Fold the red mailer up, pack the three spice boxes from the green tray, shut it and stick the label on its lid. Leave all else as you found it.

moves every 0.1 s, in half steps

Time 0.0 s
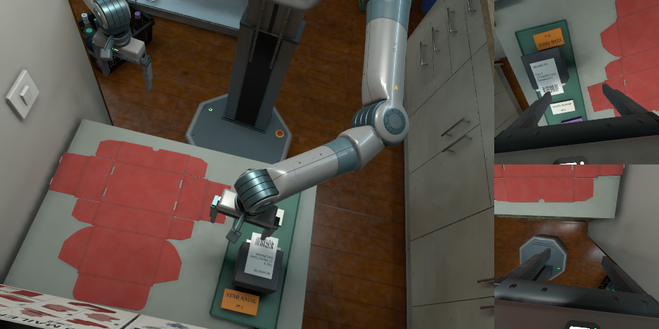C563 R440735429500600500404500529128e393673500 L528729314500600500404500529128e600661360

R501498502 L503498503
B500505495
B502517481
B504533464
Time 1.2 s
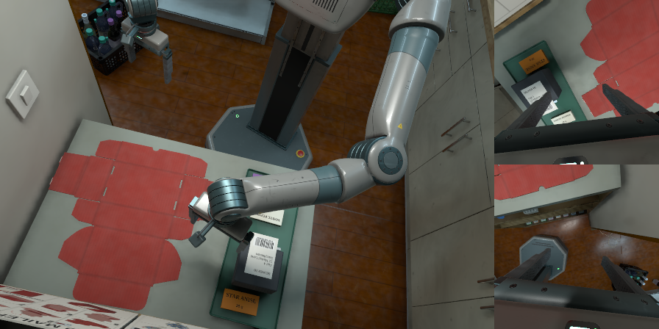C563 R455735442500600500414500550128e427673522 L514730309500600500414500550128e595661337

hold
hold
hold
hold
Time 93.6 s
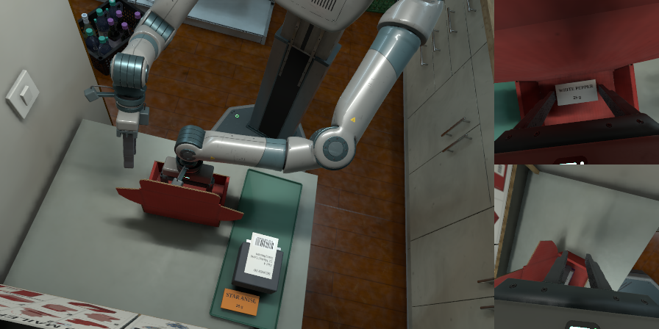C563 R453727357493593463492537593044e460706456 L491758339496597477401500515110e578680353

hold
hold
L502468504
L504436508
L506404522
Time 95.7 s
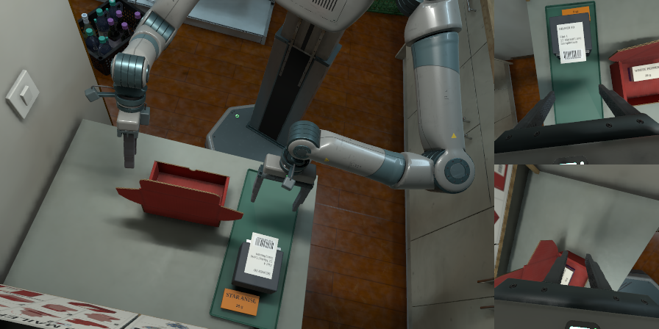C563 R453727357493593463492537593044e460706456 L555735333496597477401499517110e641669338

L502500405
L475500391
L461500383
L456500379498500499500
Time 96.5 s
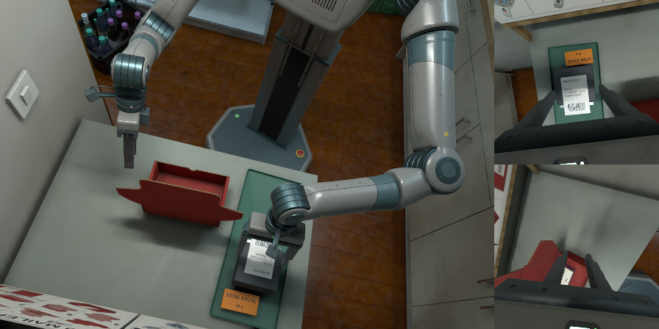C563 R453727357493593463492537593044e460706456 L544736294496597478402500518110e629663334

L455500378
L454500380
L455500386
L467498419
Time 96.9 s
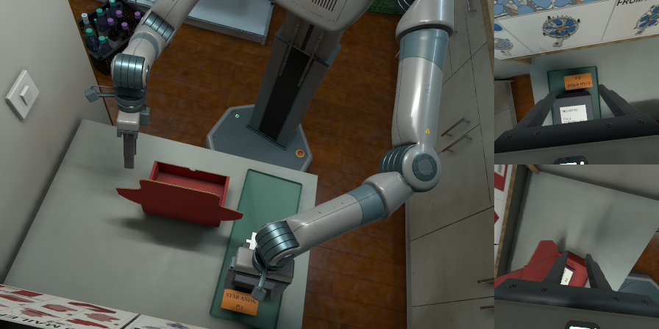C563 R453727357493593463492537593044e460706456 L537737276496597478402500518110e614661334

L483496458
hold
hold
hold
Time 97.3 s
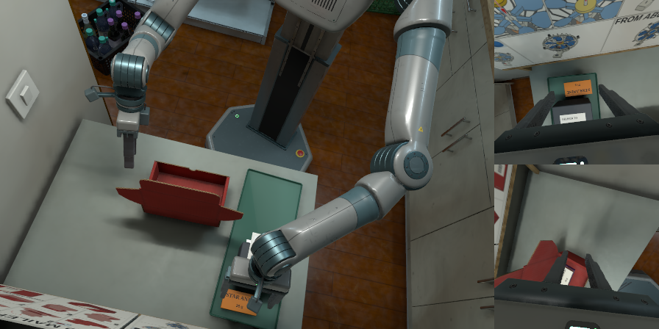C563 R453727357493593463492537593044e460706456 L535736270496597477402500518110e608660334

hold
hold
L498500503
R500498503 L496500505
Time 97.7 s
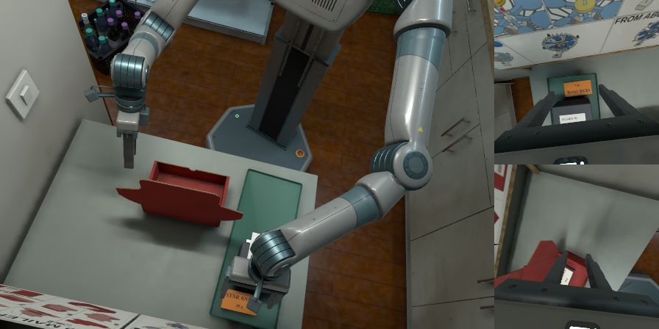C563 R453727357493593463492537593044e460706456 L535736270496597477402500518110e608660334

hold
hold
R499498502
R499498502
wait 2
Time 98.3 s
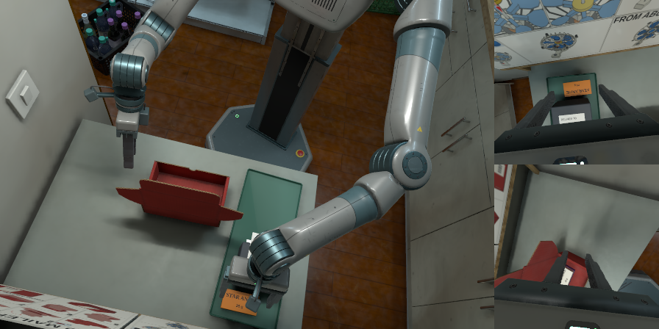C563 R453727357493593463492537593044e460706456 L534737271496597477402500518110e608660334

L500524503500502500500
L500554503
L500580503
L502588501
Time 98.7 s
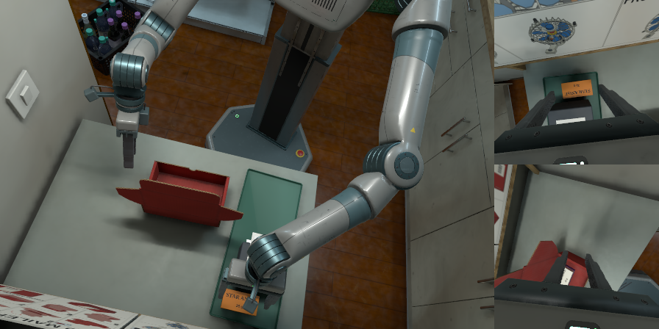C563 R453727357493593463492537593044e460706456 L534746271495597477402500519110e606663336

L502588501
L503582502
L502568504
L502550504e467516515
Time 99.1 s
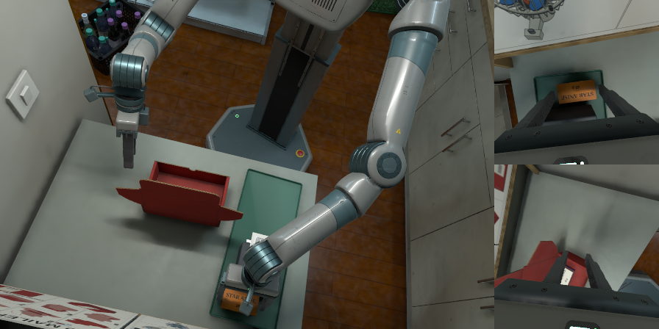C563 R452727357493593463492537593044e460706456 L534758271496597478402500519110e601670340

L500528503
hold
hold
L503498502500500500495
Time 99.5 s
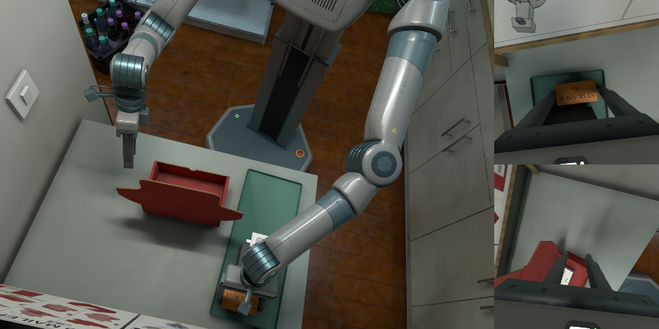C563 R452727357493593463492537593044e460706456 L534762271495597477402500519110e599671340

hold
L502496504500500500495
hold
L502496504500500500495
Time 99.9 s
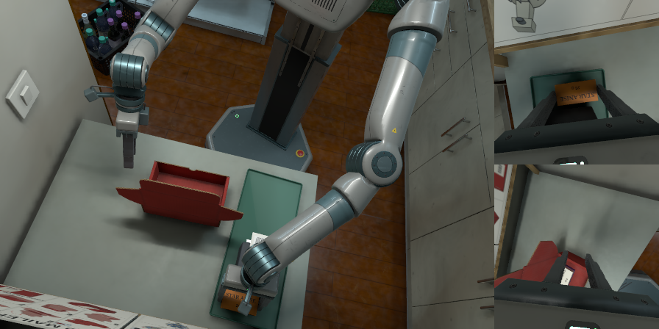C563 R452727357493593463492537593044e460706456 L534762271496597477402500519100e599671340

hold
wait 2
L502498501500500500497
L502498501500500500497
R503498502
